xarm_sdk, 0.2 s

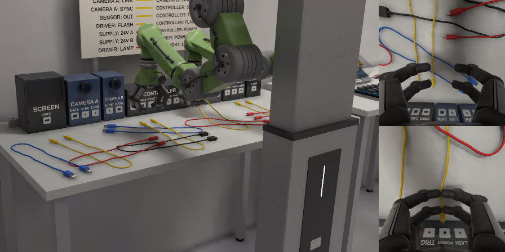R 529 -72 38, 0 1 -100, -5 100 1, 0, tips 18 -9 131, 18 5 131, -18 8 131, -18 -9 131. L 427 195 85, 0 0 -100, 0 100 0, 40, tips 18 28 130, 18 -27 130, -18 -27 130, -18 27 130. Base. Camera -963 1061 551, 76 -57 -30, -59 -80 2
right.set_servo_cartesian([529.2, -71.7, 38.2, 179.6, -0.1, -177.3])
right.set_gripper_position(0)
right.move_thumb(18.5, -8.6, 131.1)
right.move_index(18.4, 4.9, 131.1)
right.move_middle(-18.4, 8.5, 130.6)
right.move_ring(-18.4, -8.7, 130.5)
left.set_servo_cartesian([427.2, 195.1, 84.5, -179.8, -0.1, 179.8])
left.set_gripper_position(267)
left.move_thumb(18.4, 28.2, 130.3)
left.move_index(18.4, -27.4, 130.4)
left.move_middle(-18.4, -27.4, 130.4)
left.move_ring(-18.4, 27.5, 130.4)
base.move(0.0, 0.0, 0.0)

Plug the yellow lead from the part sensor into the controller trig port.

right.set_servo_cartesian([530.0, -77.2, 40.5, 179.7, -0.2, -178.8])
right.move_thumb(18.5, -2.5, 127.0)
right.move_index(18.4, -3.4, 126.0)
right.move_middle(-18.4, 1.4, 127.0)
right.move_ring(-18.4, -1.4, 127.0)
left.set_servo_cartesian([427.1, 195.4, 84.6, -179.8, -0.1, 179.8])
left.set_gripper_position(269)
left.move_thumb(18.4, 28.4, 130.0)
left.move_index(18.4, -27.7, 130.4)
left.move_middle(-18.4, -27.7, 130.4)
left.move_ring(-18.4, 27.7, 130.4)
base.move(-0.1, 0.0, 0.0)
